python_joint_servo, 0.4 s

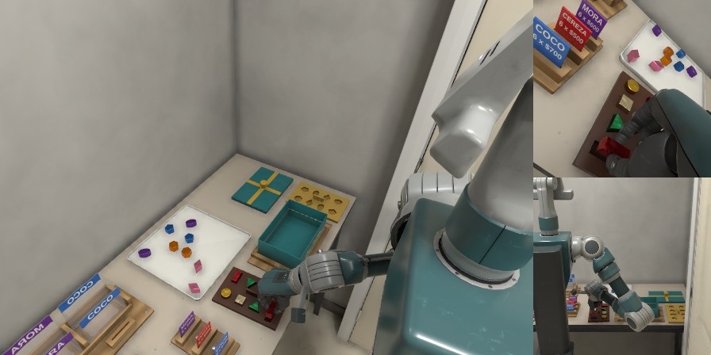R joints -26 34 -22 136 -7 -69 43, 310 -143 847, 0 0 -100, 100 -2 0, 4, tips 15 33 124, 16 60 126, 6 44 65, -10 42 59, -21 41 53. Torso joints 787. Base. Camera 170 287 1628, 29 -72 -63, -92 -40 4
arm.servo_j([-0.453, 0.591, -0.387, 2.372, -0.124, -1.202, 0.750])
arm.gripper.move(0.004)
arm.move_thumb(0.015, 0.033, 0.124)
arm.move_index(0.016, 0.060, 0.126)
arm.move_middle(0.006, 0.044, 0.065)
arm.move_ring(-0.010, 0.042, 0.059)
arm.move_little(-0.021, 0.041, 0.053)
torso.move(0.787)
base.move(0.000, 0.000, 0.000)

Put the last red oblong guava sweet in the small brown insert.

arm.servo_j([-0.452, 0.587, -0.388, 2.363, -0.125, -1.195, 0.751])
arm.gripper.move(0.000)
arm.move_thumb(0.015, 0.039, 0.123)
arm.move_index(0.017, 0.054, 0.123)
arm.move_ring(-0.010, 0.041, 0.059)
